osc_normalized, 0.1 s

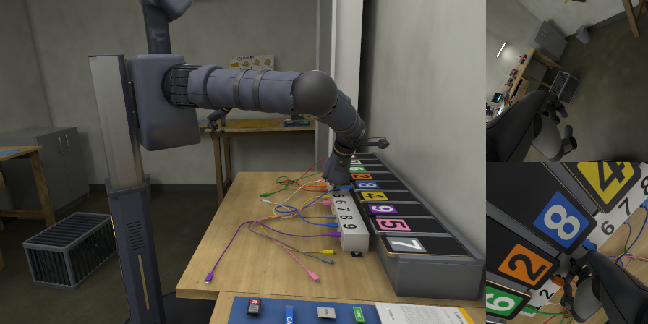R 517 -278 78, 40 76 -51, -44 -32 -84, 0, tips 15 39 107, 19 51 109, 7 45 63, -10 43 56, -22 42 51. L 387 413 147, -18 -7 -98, 34 -94 0, 7, tips 18 -32 107, 18 -62 108, 7 -44 74, -10 -40 66, -21 -39 59. Base. Camera -198 -1008 432, 44 86 -28, 88 -47 -5

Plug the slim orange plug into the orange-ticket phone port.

[0.000, 0.000, 0.000, 0.000, 0.000, 0.000, 1.00, 0.004, 0.014, -0.019, 0.006, -0.012, -0.017, 0.000, 0.000, 0.000, 0.000, 0.000, 0.000, 0.000, 0.000, 0.000, 0.000, 0.000, 0.000, 0.000, 0.000, 0.000, 0.87, 0.000, 0.000, 0.000, 0.000, 0.000, 0.000, 0.000, 0.000, 0.000, 0.000, 0.000, 0.000, 0.000, 0.000, 0.000, 0.000, 0.000, 0.000]
